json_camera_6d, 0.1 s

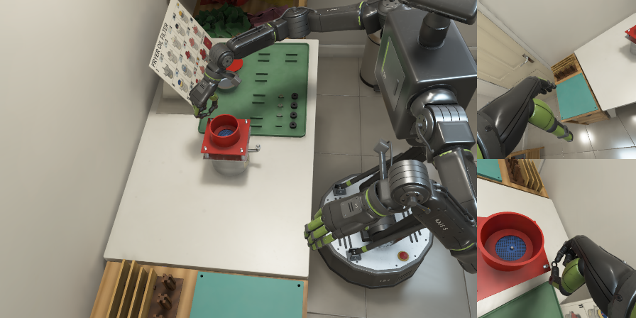R -109 -156 1532, 10 57 82, -79 54 -28, 3, tips 18 33 107, 19 57 109, 7 44 71, -10 41 63, -21 40 57. L 211 150 935, 10 56 82, 99 -10 -5, 96, tips 15 12 123, 21 -106 124, 4 -106 125, -13 -107 122, -28 -104 102. Base. Camera 2087, -9 -57 -82
{"right": {"position": [-0.109, -0.156, 1.532], "rotation": [0.604, 0.619, -0.502, -0.791, 0.543, -0.283], "gripper": 0.003, "thumb": [0.018, 0.033, 0.107], "index": [0.019, 0.057, 0.109], "middle": [0.007, 0.044, 0.071], "ring": [-0.010, 0.041, 0.063], "little": [-0.021, 0.040, 0.057]}, "left": {"position": [0.211, 0.150, 0.935], "rotation": [-0.058, -0.819, 0.571, 0.994, -0.102, -0.046], "gripper": 0.096, "thumb": [0.015, 0.012, 0.123], "index": [0.021, -0.106, 0.124], "middle": [0.004, -0.106, 0.125], "ring": [-0.013, -0.107, 0.122], "little": [-0.028, -0.104, 0.102]}, "base": [0.000, 0.000, 0.000]}

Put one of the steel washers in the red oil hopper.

{"right": {"position": [-0.109, -0.156, 1.532], "rotation": [0.604, 0.619, -0.502, -0.791, 0.543, -0.283], "gripper": 0.000, "thumb": [0.018, 0.034, 0.106], "index": [0.019, 0.054, 0.107], "middle": [0.007, 0.044, 0.071], "ring": [-0.010, 0.041, 0.063], "little": [-0.021, 0.040, 0.057]}, "left": {"position": [0.211, 0.150, 0.935], "rotation": [-0.058, -0.819, 0.571, 0.994, -0.102, -0.046], "gripper": 0.096, "thumb": [0.015, 0.012, 0.123], "index": [0.021, -0.106, 0.124], "middle": [0.004, -0.106, 0.125], "ring": [-0.013, -0.107, 0.122], "little": [-0.028, -0.104, 0.102]}, "base": [0.000, 0.000, 0.000]}
